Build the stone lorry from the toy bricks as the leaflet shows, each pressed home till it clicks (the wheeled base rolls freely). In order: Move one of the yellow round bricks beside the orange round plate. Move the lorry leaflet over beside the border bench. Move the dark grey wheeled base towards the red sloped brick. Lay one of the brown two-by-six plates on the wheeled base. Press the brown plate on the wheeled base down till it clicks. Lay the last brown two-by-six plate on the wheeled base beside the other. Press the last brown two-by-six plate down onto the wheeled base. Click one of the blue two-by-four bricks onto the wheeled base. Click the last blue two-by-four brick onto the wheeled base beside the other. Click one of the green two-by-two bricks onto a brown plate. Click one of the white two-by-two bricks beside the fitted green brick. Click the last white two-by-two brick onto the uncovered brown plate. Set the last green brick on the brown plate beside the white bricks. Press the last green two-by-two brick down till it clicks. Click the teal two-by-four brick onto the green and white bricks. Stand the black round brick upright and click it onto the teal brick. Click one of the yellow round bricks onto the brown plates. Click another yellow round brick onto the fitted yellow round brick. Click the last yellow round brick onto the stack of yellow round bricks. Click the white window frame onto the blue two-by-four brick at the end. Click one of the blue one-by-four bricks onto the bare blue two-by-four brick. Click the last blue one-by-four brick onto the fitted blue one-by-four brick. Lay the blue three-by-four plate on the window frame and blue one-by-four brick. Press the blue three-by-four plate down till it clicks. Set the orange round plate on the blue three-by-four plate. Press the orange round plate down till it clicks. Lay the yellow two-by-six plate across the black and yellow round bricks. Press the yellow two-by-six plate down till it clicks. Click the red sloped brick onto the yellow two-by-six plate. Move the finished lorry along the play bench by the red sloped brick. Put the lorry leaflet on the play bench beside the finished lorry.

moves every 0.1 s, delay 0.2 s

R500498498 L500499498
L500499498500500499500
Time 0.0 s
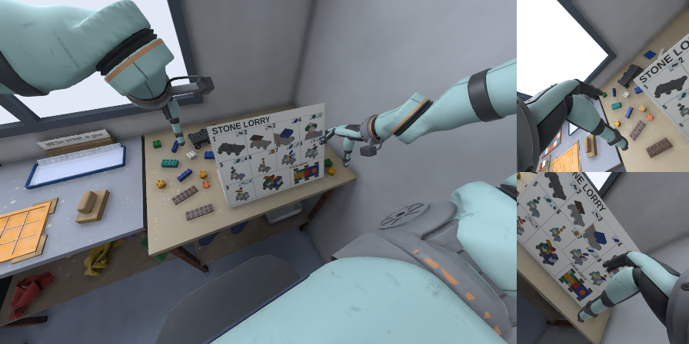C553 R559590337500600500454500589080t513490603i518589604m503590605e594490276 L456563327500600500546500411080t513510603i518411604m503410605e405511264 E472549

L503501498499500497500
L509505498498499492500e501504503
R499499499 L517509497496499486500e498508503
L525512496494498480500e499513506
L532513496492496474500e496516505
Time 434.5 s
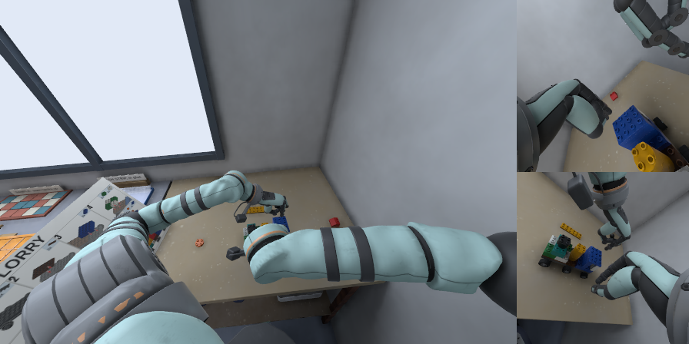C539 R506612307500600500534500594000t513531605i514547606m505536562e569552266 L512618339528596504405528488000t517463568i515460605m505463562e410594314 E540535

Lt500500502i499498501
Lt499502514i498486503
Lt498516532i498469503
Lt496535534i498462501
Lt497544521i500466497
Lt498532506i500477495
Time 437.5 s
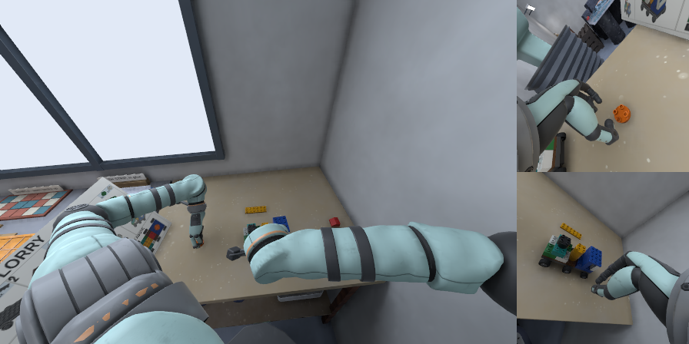C539 R506612307500600500534500594000t513531605i514547606m505536562e569552266 L437647335502600499491501600022t513485591i513437591m505463562e395579307 E540535

hold
hold
hold
L501501500
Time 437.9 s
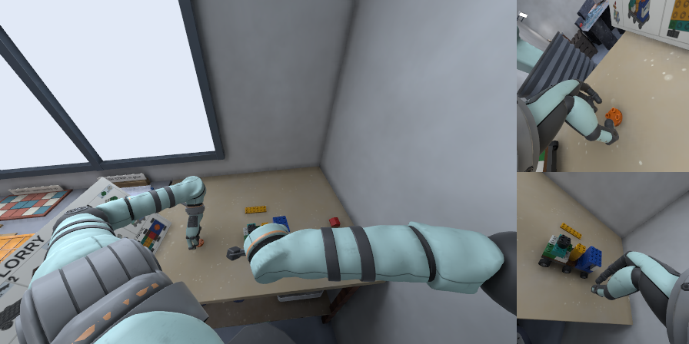C539 R506612307500600500534500594000t513531605i514547606m505536562e569552266 L434648335500600499496501600022t513485591i513437591m505463562e395580306 E540535

L501505502
L501509502501500500500
L501512500
L500511499
L500508499
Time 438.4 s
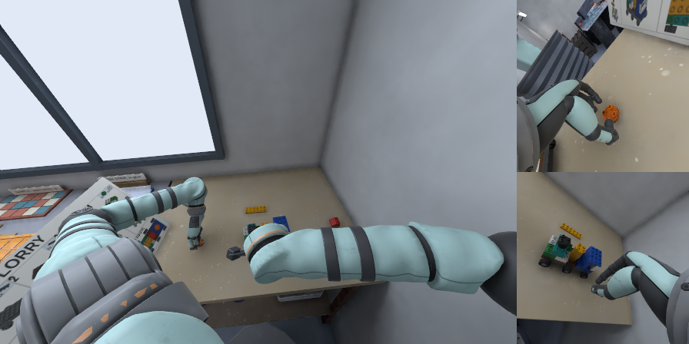C539 R506612307500600500534500594000t513531605i514547606m505536562e569552266 L434651336500600500496500600022t513485591i513437591m505463562e396582306 E540535

L500503499
hold
hold
Lt501495500i501505500
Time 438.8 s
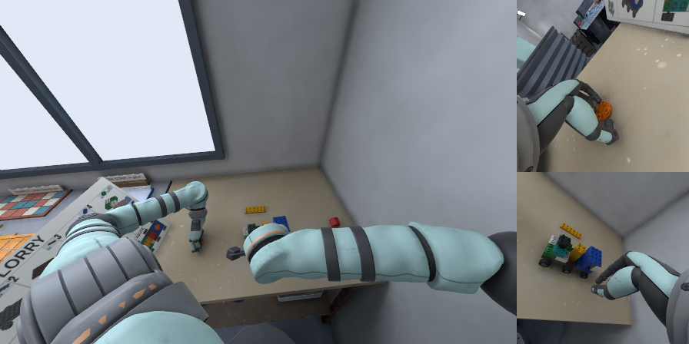C539 R506612307500600500534500594000t513531605i514547606m505536562e569552266 L434655337500600500496500600022t513485591i513437591m505463562e397586306 E540535

hold
Li501505500
Lt500501500i499500500
Lt500499499i500502499m500500499
Lt500498499i501503499m500500497
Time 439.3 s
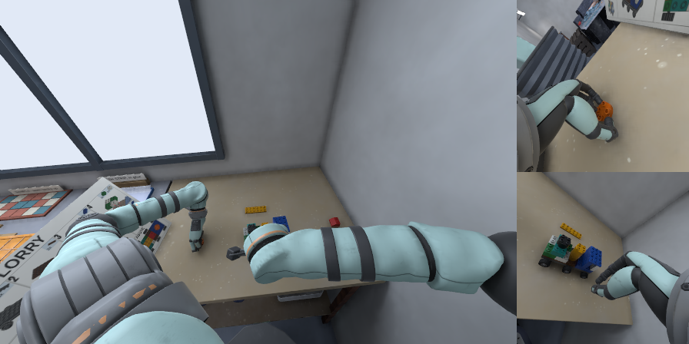C539 R506612307500600500534500594000t513531605i514547606m505536562e569552266 L434655337500600500496500600017t514482591i514440592m505463562e397586306 E540535

hold
Lt500496499i500504499m500500497
Li500504499m500500497
hold
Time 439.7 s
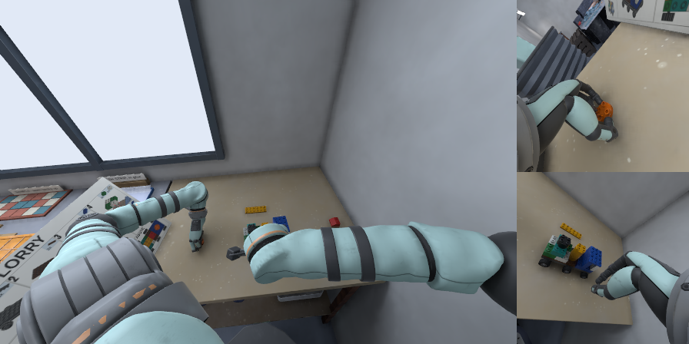C539 R506612307500600500534500594000t513531605i514547606m505536562e569552266 L434655337500600500496500600016t514481590i515441591m505463560e397586306 E540535

Lm500500497
L500497498
L500495498
L500490499m500499498
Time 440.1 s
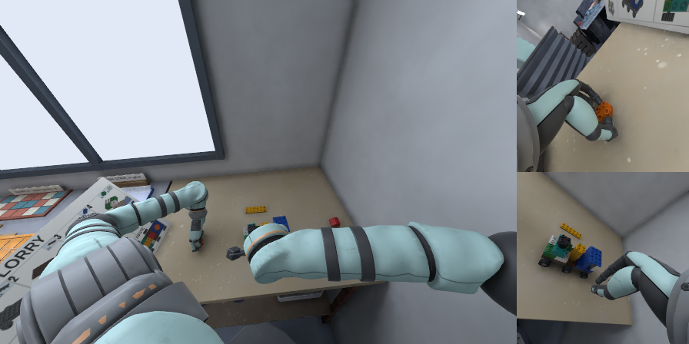C539 R506612307500600500534500594000t513531605i514547606m505536562e569552266 L434655337500600500496500600016t514481590i514441591m505463556e397586306 E540535

L501483499
L501473499t500498499
L502462499i500503499m500500501
L511458499m500501502
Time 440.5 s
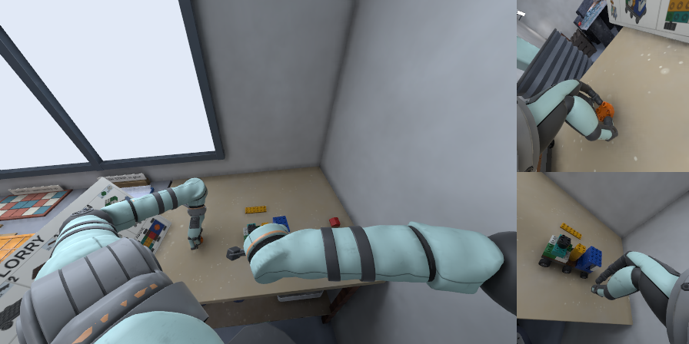C539 R506612307500600500534500594000t513531605i514547606m505536562e569552266 L435650336500600500496500600016t514481591i514441591m505462554e396582306 E540535

L524461499
L537468500499499500500e511488518
L545478500499498500500i501504499
L549485500500498499500t500497499
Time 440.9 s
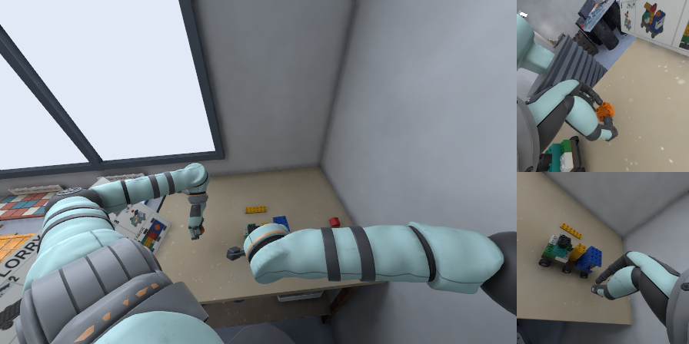C539 R506612307500600500534500594000t513531605i514547606m505536562e569552266 L442633337500600501496499600016t514481591i514441591m505463556e395569311 E540535

L551488501500498499500m500499499
L552489500500498499500
L552491500500498499500
L552493500500498499500m500500499
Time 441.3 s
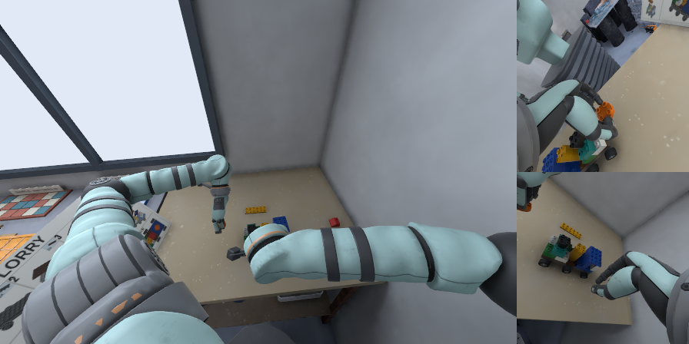C539 R506613307500600500534500594000t513531605i514547606m505536562e569552266 L463628337499600500493500600016t514481591i515441591m505463555e404571321 E540535

L552495500500498500500
L553496500501498500500
L553498500501498499500e544519514
L550499500500498499500
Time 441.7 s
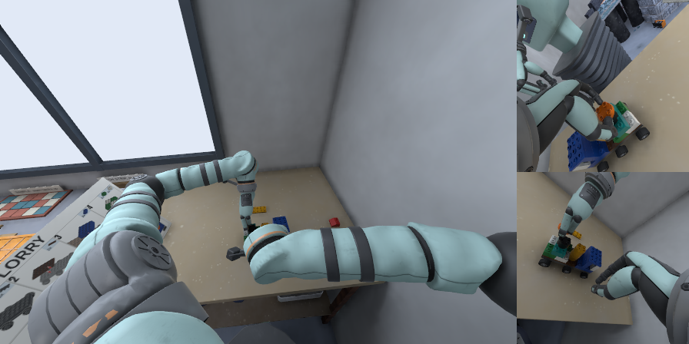C539 R506613307500600500534500594000t513531605i514547606m505536562e569552266 L486625338499600500491500600016t514481591i515441591m505463554e420577330 E540535

L546499500501498499500
L535500499
L520504498
L509505498
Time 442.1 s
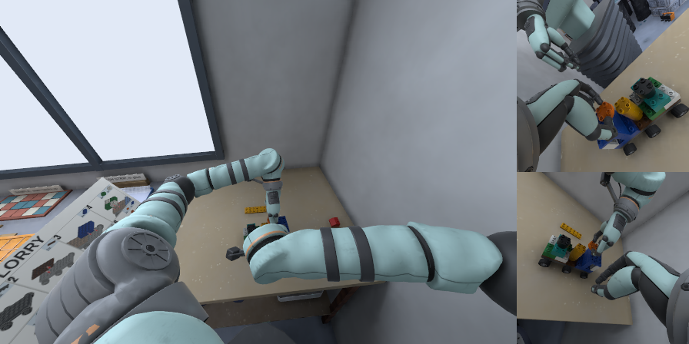C539 R505612307500600500534500594000t513531605i514547606m505536562e568552266 L506625338499600500488500599016t514481591i515441591m505463554e438583335 E540535

Lt500498499i500503499
Lm500500501
L500499499m500500502
hold
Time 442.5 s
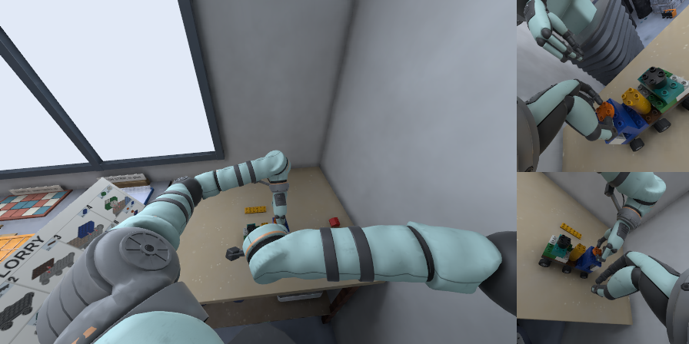C539 R505612307500600500534500594000t513531605i514547606m505536562e568552266 L510627338500600500488500599016t514481591i514441591m505463554e443585335 E540535

hold
hold
L501500498503500502500
L502502499505499504500
L502501499504499503500
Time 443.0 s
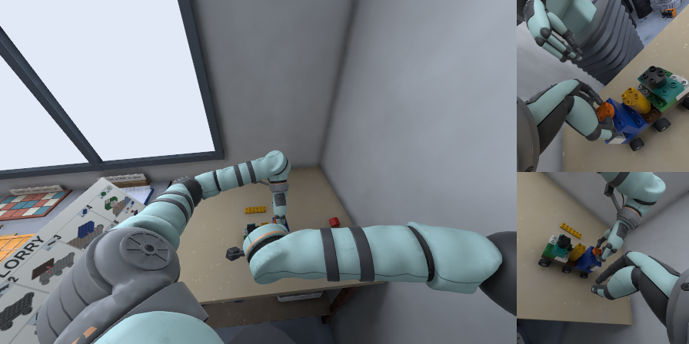C539 R506612307500600500534500594000t513531605i514547606m505536562e568552266 L510627338500600501488499599016t514481591i514441591m505463556e443585335 E540535

hold
L500501498
L500503498
L500503499
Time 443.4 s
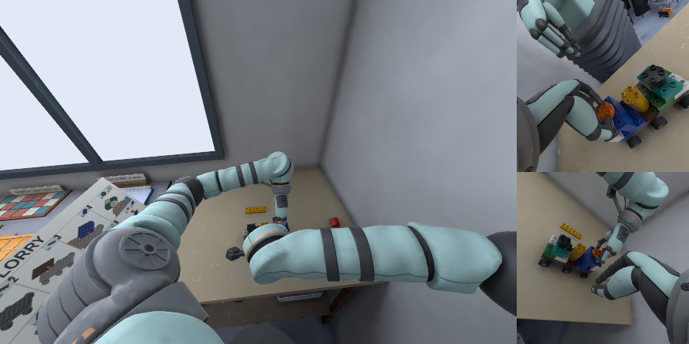C539 R505612307500600500534500594000t513531605i514547606m505536562e568552266 L510628338496600506487494599016t514481591i514441591m505463556e444585336 E540535

L500502499
hold
hold
hold
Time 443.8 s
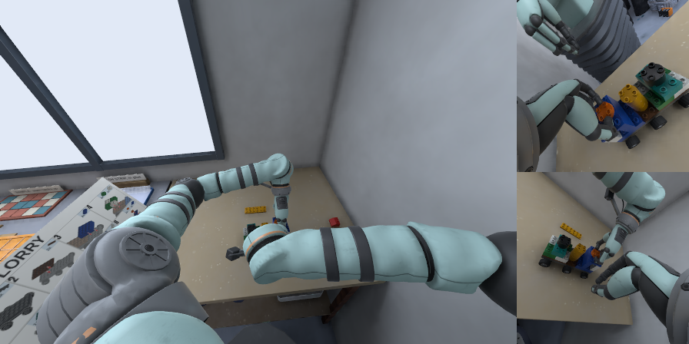C539 R506612307500600500534500594000t513531605i514547606m505536562e568552266 L510630338496600505487494599016t514481591i514441591m505463556e444586335 E540535

Lm500501501
hold
Lt500497499i500504499m500500499
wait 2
Lt500498499i500502499
Lt501500500i500501500m500500501
Lt500501500i500499500
Lt500502500i500498500
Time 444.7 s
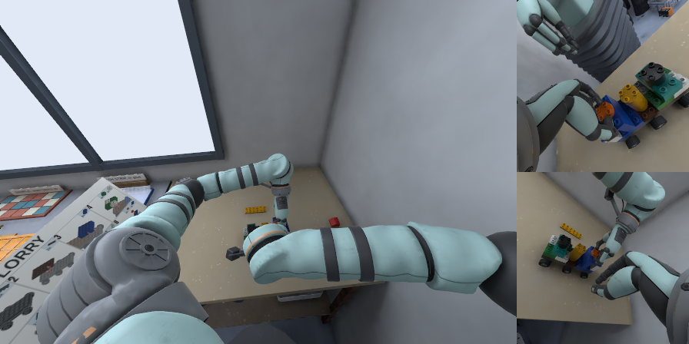C539 R506612307500600500534500594000t513531605i514547606m505536562e568552266 L510630338496600506487494599016t514481591i514441591m505463556e444586335 E540535

Lt500503500i500497500
Lt499504500i499497500
Li499497500m500501501
hold
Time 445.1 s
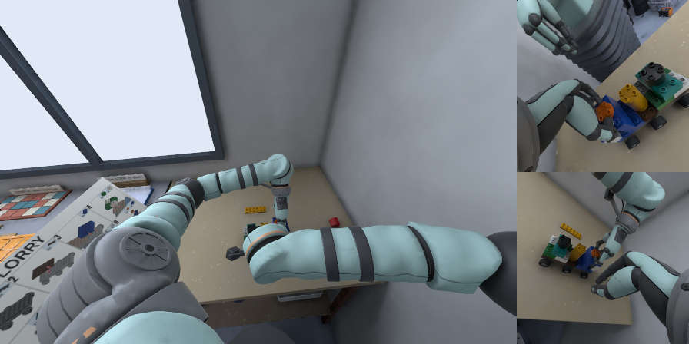C539 R506612307500600500534500594000t513531605i514547606m505536562e568552266 L510630338496600506487494599018t514482591i514440591m505463556e444586335 E540535

L500496498i500499500m500500502
L500493498m500500502
L500489499499500499500m500500503
L501485501497500498500t500499500m500500503
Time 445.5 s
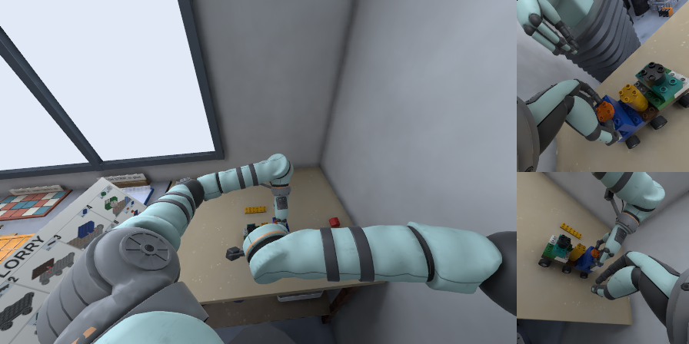C539 R505612307500600500534500594000t513531605i514547606m505536562e568552266 L510630338496600506487494599023t513486591i513437591m505464558e444586335 E540535

L501485501496500498500m500500503
L500488500497500498500
L500492500498500498500
hold
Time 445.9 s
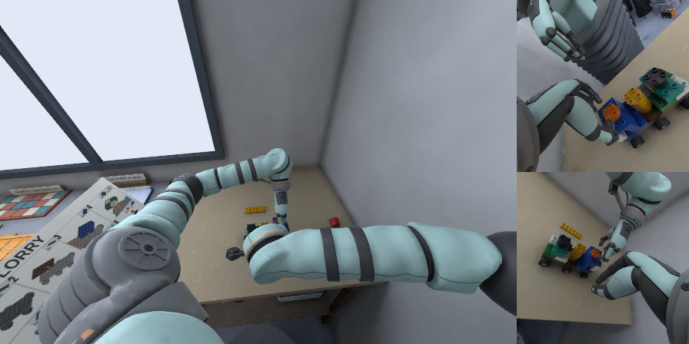C539 R506612307500600500534500594000t513531605i514547606m505536562e568552266 L511625338498600502487498599022t513485591i514437591m505464561e444583336 E540535

hold
hold
Lt504498501i500497501m500500501
Lt522487503i500484506m499501513
Lt539470497i501465503m498476538
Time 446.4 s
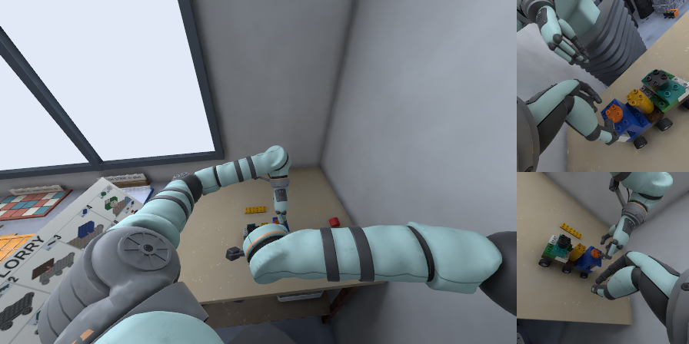C539 R506612307500600500534500594000t513531605i514547606m505536562e568552266 L511623339500600500487500599022t513485591i514437591m505464562e443582337 E540535

Lt539454485i504452492m498432537
Lt521446473i506460484m499414513
Lt497453471i508478486m500433490
Lt488470481i506492493
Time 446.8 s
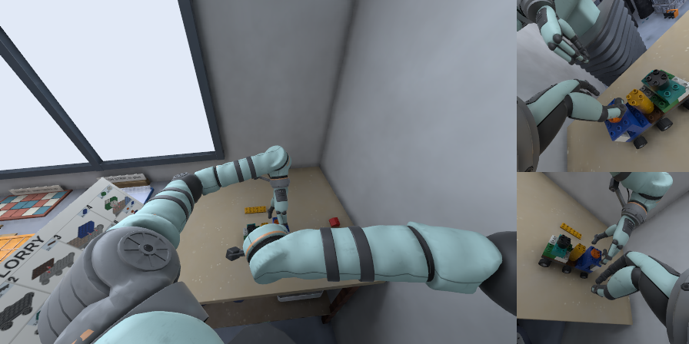C539 R506612307500600500534500594000t513531605i514547606m505536562e568552266 L511623339500600500487500599021t543468593i513412597m504456590e443582337 E540535

Lt490488492i502501502m500493494
Lt496503503i496520517m500518510
Lt495518511i492547525m500557512
Lt487529511i493569518m501580484
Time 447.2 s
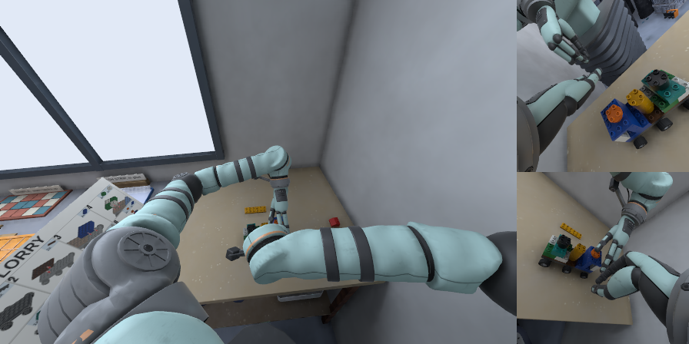C539 R506612307500600500534500594000t513531605i514547606m505536562e568552266 L511623339500600500487500599023t550414562i522381582m503376591e443582337 E540535

Lt476537503i497557507m502565462
Lt476532496i501533499m502531461
Lt483520495i501515497
Lt491509496m500501493
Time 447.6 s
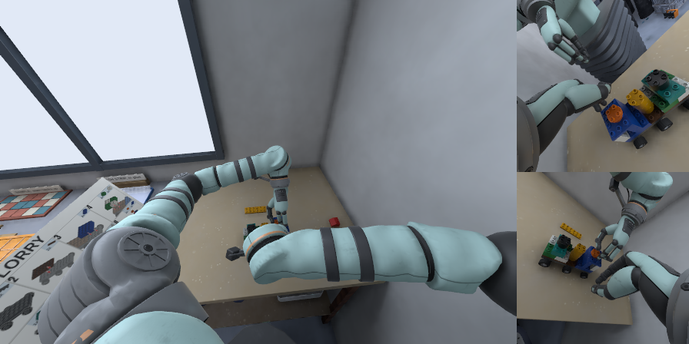C539 R506612307500600500534500594000t513531605i514547606m505536562e568552266 L511623339500600500487500599000t536440574i513444608m504456584e443582337 E540535

Lt497504499
Lt499502499
L500501498t498503499i500501500m500500499
L500504498i500502500
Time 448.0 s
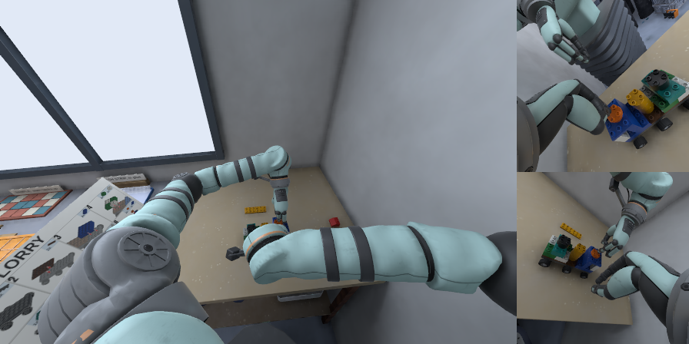C539 R506612307500600500534500594000t513531605i514547606m505536562e568552266 L511623339500600500487500599000t520460568i514458605m505463564e443582337 E540535

L500506499i500501500
L500506499
L500506498
L500508499
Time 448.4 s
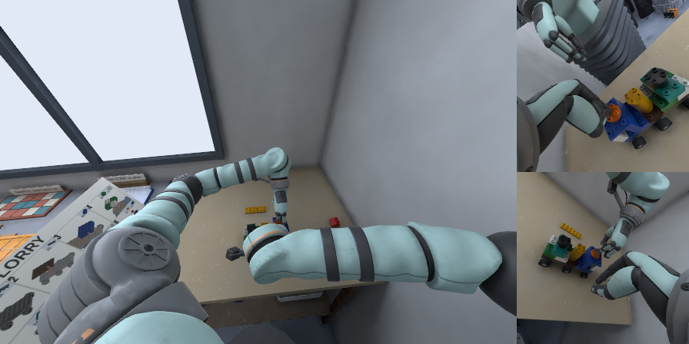C539 R506612307500600500534500594000t513531605i514547606m505536562e568552266 L511625339500600500487500599000t518463567i514460605m505463562e444584336 E540535

L500510500
L499510500
hold
L499508502
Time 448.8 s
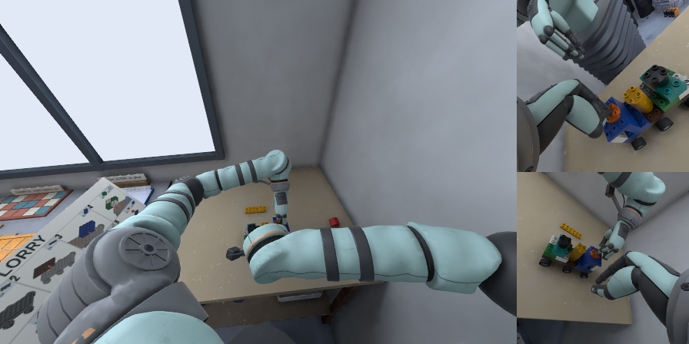C538 R506612307500600500534500594000t513531605i514547606m505536562e568552267 L511627339501600500487500599000t518463567i515463604m505463562e444585337 E540535

L499505503i499495502
L498502502i499495502
L498498501i499495502
L499493500i499495502
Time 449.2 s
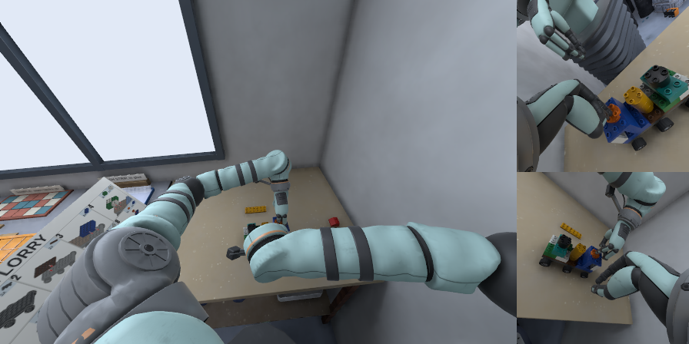C538 R506613308500600500534500594000t513531605i514547606m505536562e568552267 L511627339500600500487500599000t518463567i515463604m505463562e444585337 E540535

R500498498 L500487498
L500487497i500501500e500497501
hold
hold
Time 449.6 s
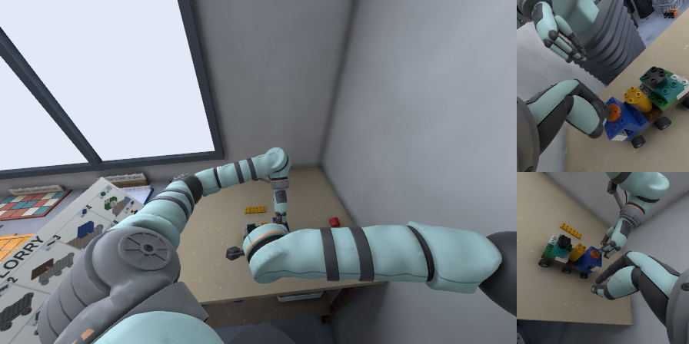C539 R505612307500600500534500594000t513531605i514547606m505536562e568552265 L511624339500600500487500599000t518463567i514457605m505463562e443583336 E540535

hold
hold
hold
L500492498
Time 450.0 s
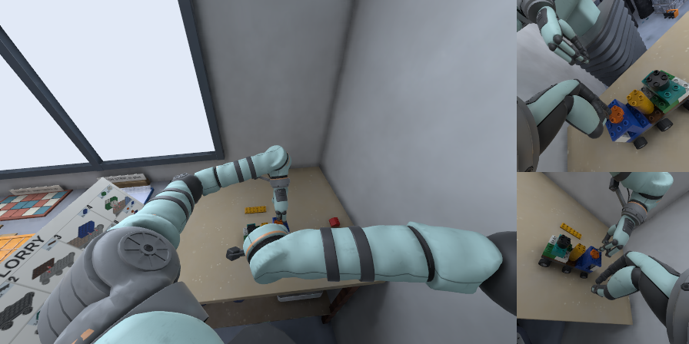C539 R506612307500600500534500594000t513531605i514547606m505536562e568552266 L511623339500600500487500599000t518463567i514460605m505463562e443583337 E540535

L500486498
L500484499
L500485499
L500490498
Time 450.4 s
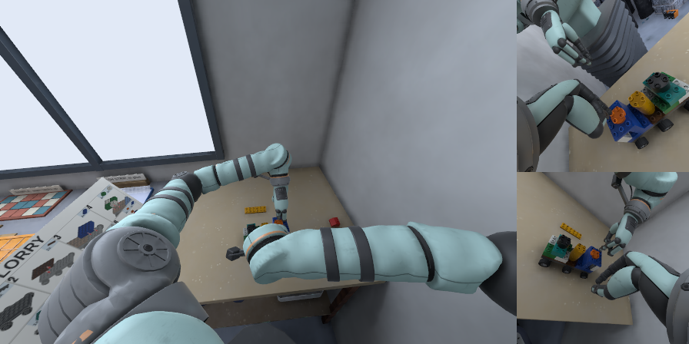C539 R506612307500600500534500594000t513531605i514547606m505536562e568552266 L511620339500600500487500599000t518463567i514460604m505463562e443581337 E540535

hold
hold
L500499499
hold
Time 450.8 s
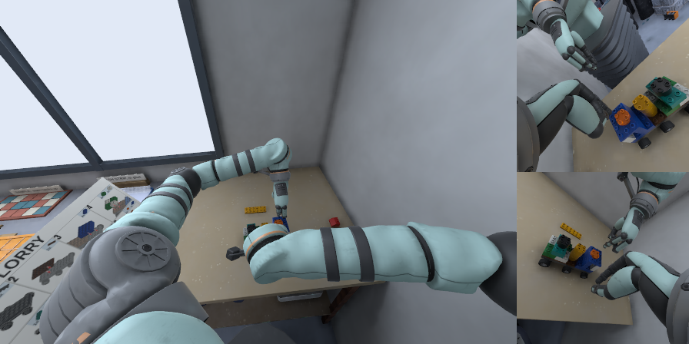C539 R506612307500600500534500594000t513531605i514547606m505536562e568552266 L511617339500600500487500599000t518463567i514460604m505463562e443579338 E540535

Lt500500507i499492502
Lt498506523i498476504
Lt496526535i497461501
Lt495545528i499461498
Lt497541514i501472496
Lt499523502i501483496
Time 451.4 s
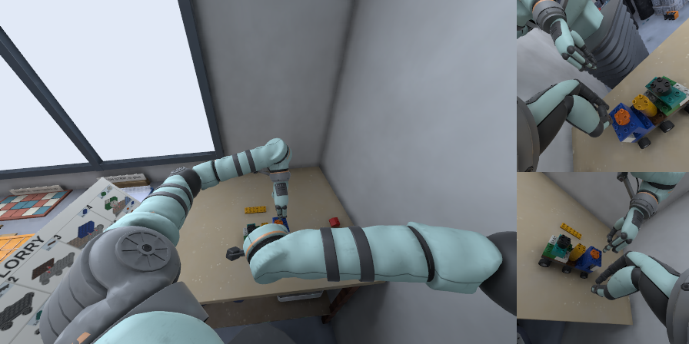C539 R506612307500600500534500594000t513531605i514547606m505536562e568552266 L511617339500600500487500599004t516468589i513440608m505463562e443579338 E540535

Lt500510499
Lt500505499
hold
Re501510499
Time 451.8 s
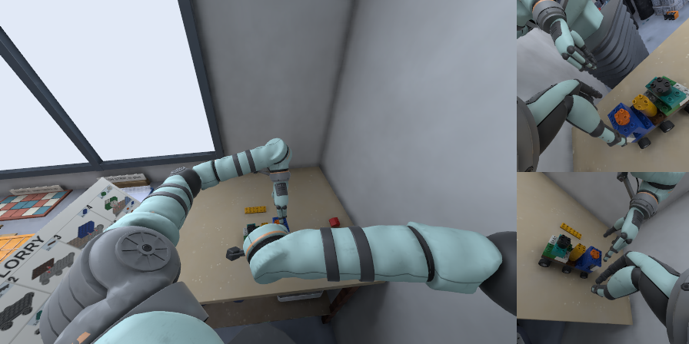C539 R506612307500600500534500594000t513531605i514547606m505536562e568552266 L511617339500600500487500599056t513507604i513414605m505463562e443579338 E540535

Re503530497
R500499498e504547493
Re500553490
Re494552488
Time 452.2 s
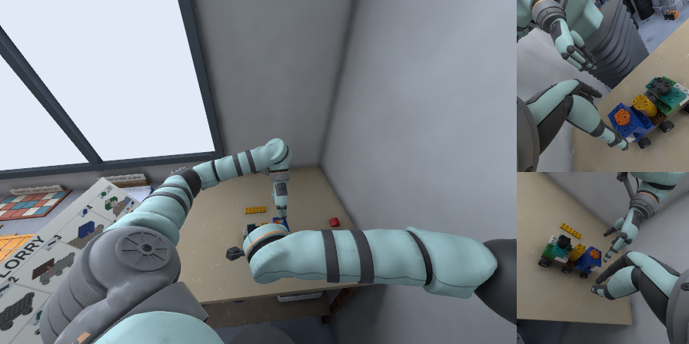C539 R506612307500600500534500594000t513531605i514547606m505536562e569557265 L511617339500600500487500599060t513511603i513413605m505463562e443579338 E540535

Re489551485
R499499498e484549483 Lt500498501i500501500
R499495498e487531488 L498499501t500491500i500506500
R501490498502500499500e496506499 L496502505t500487496i500511493
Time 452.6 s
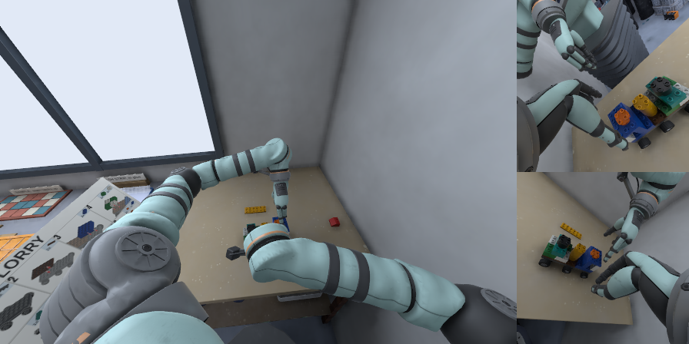C539 R506612307500600499534501594000t513531605i514547606m505536562e567580260 L510617339500600500487500599060t513511603i513413605m505463562e443579338 E540535

R504489498505502498500e505489505 L491506514t500488494i500511490
R508491499509504496500e510481507 L485510524500501500500i500510486
R511492499512505494500e511478507 L480513531500502500500t501498493i500509492
R513494498513506493500e510479506 L477517534501502501500i500503496
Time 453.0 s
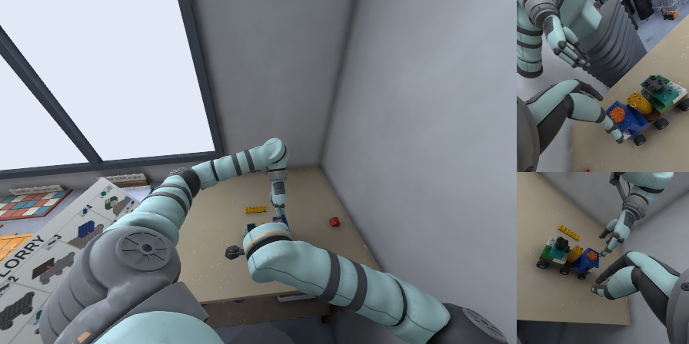C539 R506609307501600503535497594000t513531605i514547606m505536562e565586258 L508618342500600500487500599039t512497602i513426600m505463562e442579338 E540535

R514495497514506492500e507484504 L476520536501502501500i500503499
R515496498515506492500 L476521536501502500500t498502488i500503499
R514496498515506492500 L477523535501502500500t499494492
R514496498514506493500 L478526534501502500500t500498499
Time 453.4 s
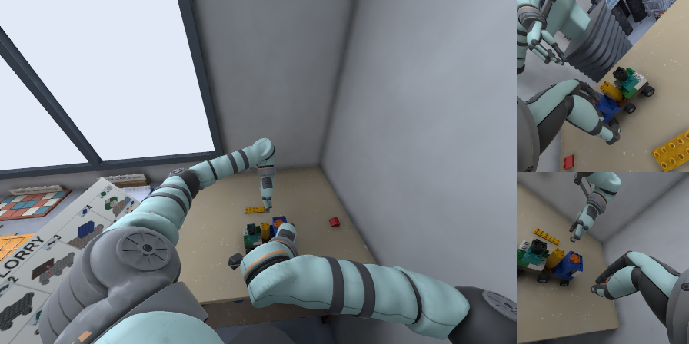C539 R512607307512597522541475588000t513531605i514547606m505536562e570577260 L499626357500600499489501599031t514492598i513433592m505463562e443579338 E540535

R514497499514506492500 L483529527502502501500t500492499i501508498m500500498
R512498499514506492500e494544480 L490532515t500498498i500501500m500501500
R513498498514506491500e491555471 L495528506m500500501
R515498497514507490500e494535479 L498519500501501500500t500499498m500500501
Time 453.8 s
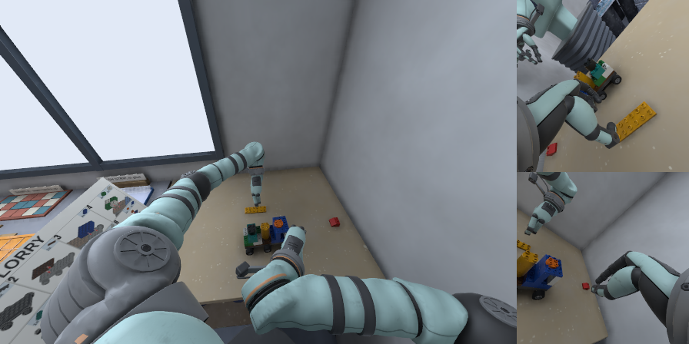C539 R519606308526588541544452576000t513531605i514547606m505536562e571581258 L490639372500600499492501600026t513489593i514437591m505463562e451582338 E540535

R514499498514507489500e499515489 L500508498t501498500
R513500499514506489500e501508493 L500502498
R513500499514506490500e502507494 Lt500499500
R514500499513506490500e502507494
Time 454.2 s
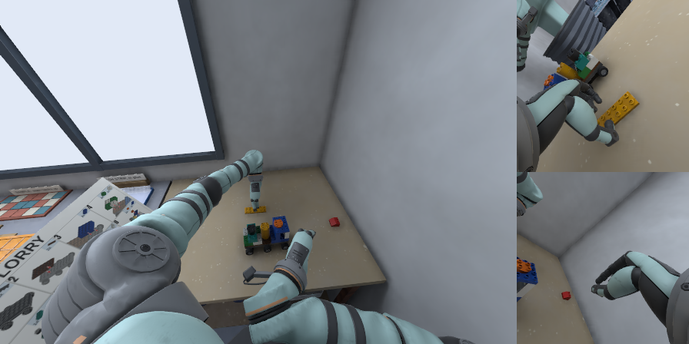C539 R525605308542573554542431559000t513531605i514547606m505536562e568598249 L488648374500600499493501600023t513486591i514437591m505463562e457586336 E540535

R513501499512506490500e501506494
R512500500511505491500e500505495
R509500499509504493500e500505496
R506500499506502496500e500504497
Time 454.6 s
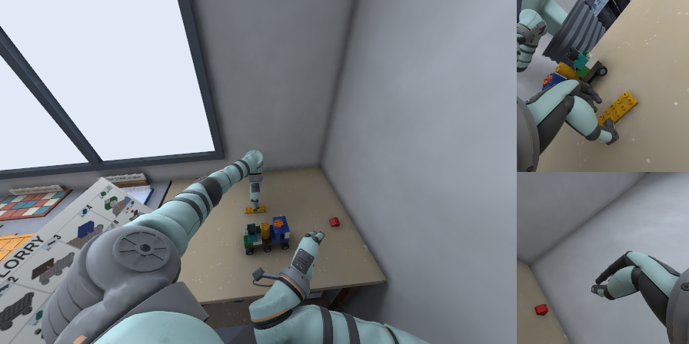C539 R532605309558553562535415540000t513531605i514547606m505536562e568602246 L488648374500600500493500600022t513485591i514437591m505463562e457586336 E540535

R503499499503501498500e500501499
hold
hold
hold
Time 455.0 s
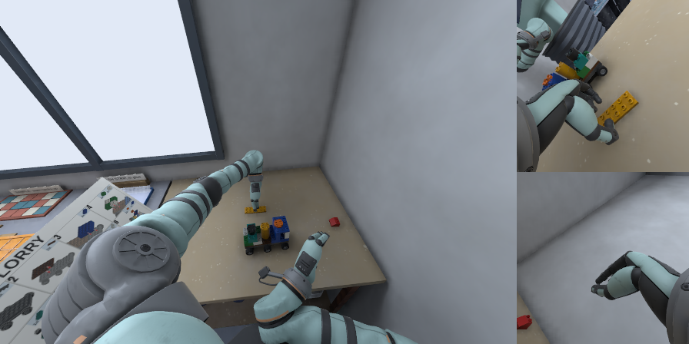C539 R535605309564543564530409530000t513531605i514547606m505536562e569603244 L488648374500600500493500600022t513485591i514437591m505463562e457586336 E540535

hold
hold
L500497498
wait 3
L499501497
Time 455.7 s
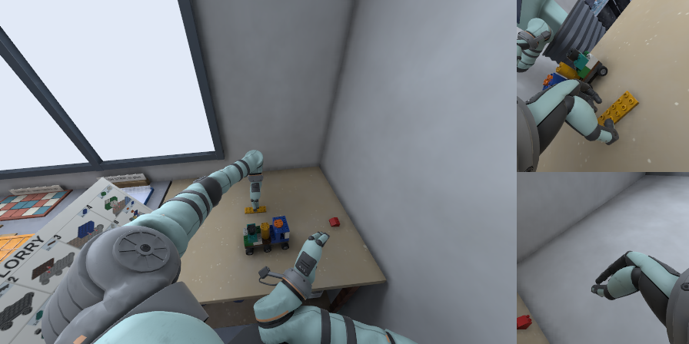C539 R535605309564543564530410530000t513531605i514547606m505536562e568603244 L488648374500600500493500600022t513485591i514437591m505463562e457586336 E540535

L499505497
L500509497
L500511497
L500510497
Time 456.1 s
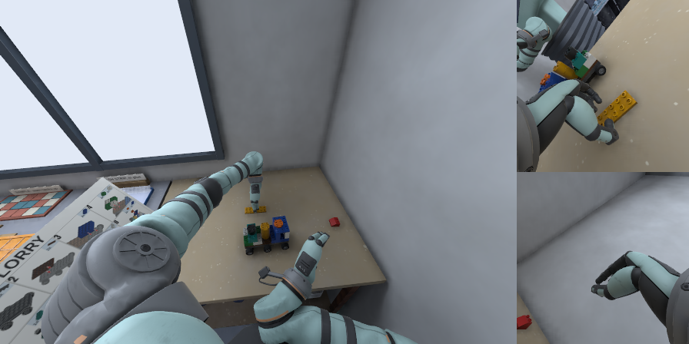C539 R535605309564543564530410530000t513531605i514547606m505536562e569603244 L488650374500600500493500600022t513485591i514437591m505463562e458587336 E540535

L500506498
hold
hold
L499498498
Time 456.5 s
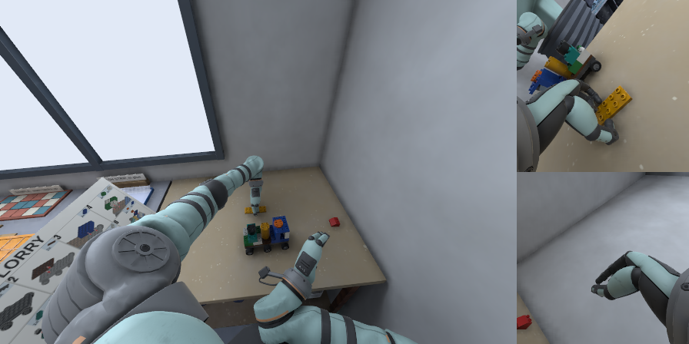C539 R535605309564543564530410530000t513531605i514547606m505536562e568603244 L488655374500600500493500600022t513485591i514437591m505463562e461588335 E540535

Lt500497500i500502500
Lt501495500i501505501
hold
Li501505500
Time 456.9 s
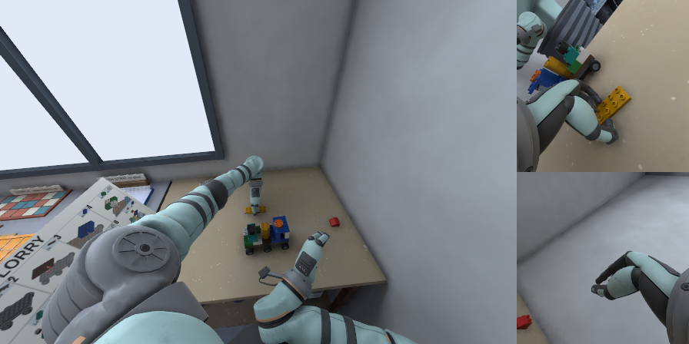C539 R535605309564543564530410530000t513531605i514547606m505536562e569603244 L488655374500600500493500600020t513483591i514438591m505463562e461588335 E540535

Lt500501499i500501499
Lt500499499i500503498m500500498
L500498498t500498499m500500497
Lt500496499i500504499
Lm500500497
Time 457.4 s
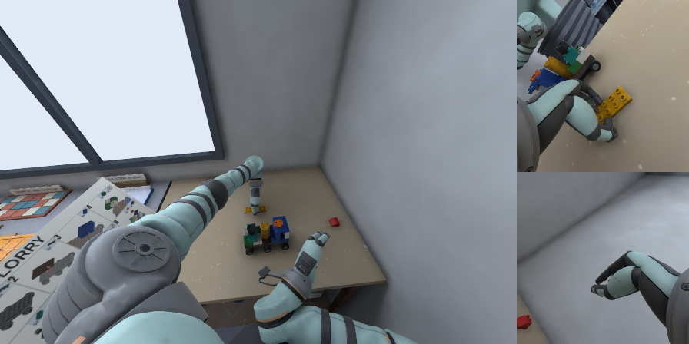C539 R535605309564543564530410530000t513531605i514547606m505536562e568603244 L488655374500600500493500600016t514482590i514441591m505463561e461588335 E540535

hold
Lm500500497
hold
L500495498
L500491498m500500498
L500484497
